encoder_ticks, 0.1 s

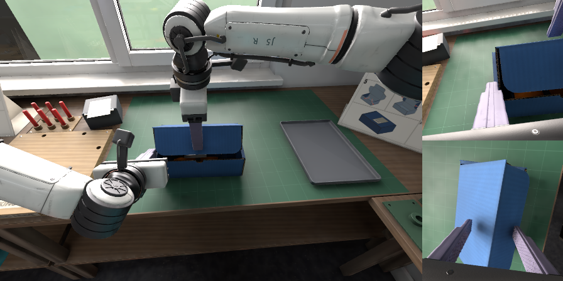R joints 105 10 -95 81 -88 86 -17, 525 -1 912, 23 -1 -97, -97 3 -23, 80. L joints 107 30 -128 134 -158 83 123, 506 127 856, 86 -1 -52, -1 -100 0, 0. Torso joints 256. Base. Head -5 43. Camera 151 -7 1230, 72 -6 -69, -8 -100 0
3242,2163,965,2974,1049,3024,1852,80,3264,2386,587,3569,253,2989,3445,0,256,0,0,2048,1995,2542

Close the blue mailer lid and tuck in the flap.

3212,2131,966,2861,1081,3042,1771,80,3261,2385,585,3563,257,2981,3442,0,256,0,0,2048,1995,2542
